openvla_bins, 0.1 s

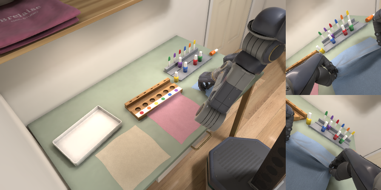R 503 -144 1303, 0 74 67, -66 -50 55, 0, tips 15 37 124, 21 50 125, 3 46 125, -12 46 122, -28 49 109. L 359 -46 1221, 14 65 75, 66 50 -55, 0, tips 14 -40 122, 22 -49 125, 4 -51 125, -12 -47 122, -28 -49 109. Base. Camera 895, -8 -71 -70

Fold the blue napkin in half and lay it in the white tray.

128 128 128 128 128 128 0 128 128 128 128 128 128 128 128 128 128 128 128 128 128 128 128 128 128 128 128 128 0 128 128 128 128 128 128 128 128 128 128 128 128 128 128 128 128 128 128
